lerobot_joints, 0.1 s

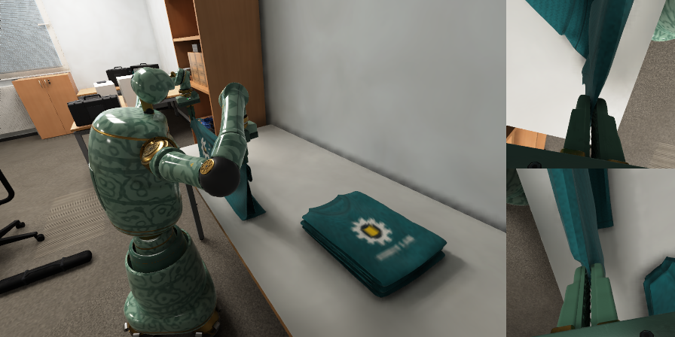R joints 132 77 -82 132 -118 141 -84, 359 -319 250, 4 0 -100, 100 0 4, 4. L joints 169 71 -122 132 163 -122 10, 360 303 255, 5 0 -100, -100 -1 -5, 4. Torso joints 197. Base. Camera 59 -1014 623, 38 79 -48, 88 -47 -9
{"right_j1.pos": 132.2, "right_j2.pos": 76.5, "right_j3.pos": -81.5, "right_j4.pos": 132.0, "right_j5.pos": -117.8, "right_j6.pos": 141.2, "right_j7.pos": -84.4, "right_grip.pos": 3, "left_j1.pos": 169.1, "left_j2.pos": 71.4, "left_j3.pos": -121.7, "left_j4.pos": 132.4, "left_j5.pos": 163.0, "left_j6.pos": -121.8, "left_j7.pos": 10.4, "left_grip.pos": 4, "t1.pos": 196.9, "forward.pos": 0.0, "left.pos": 0.0, "turn_left.pos": 0.0}

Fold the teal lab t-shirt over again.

{"right_j1.pos": 131.1, "right_j2.pos": 77.0, "right_j3.pos": -81.7, "right_j4.pos": 132.5, "right_j5.pos": -118.0, "right_j6.pos": 139.8, "right_j7.pos": -83.8, "right_grip.pos": 0, "left_j1.pos": 168.0, "left_j2.pos": 71.9, "left_j3.pos": -121.7, "left_j4.pos": 133.1, "left_j5.pos": 161.5, "left_j6.pos": -121.0, "left_j7.pos": 10.2, "left_grip.pos": 1, "t1.pos": 196.9, "forward.pos": 0.0, "left.pos": 0.1, "turn_left.pos": 0.0}
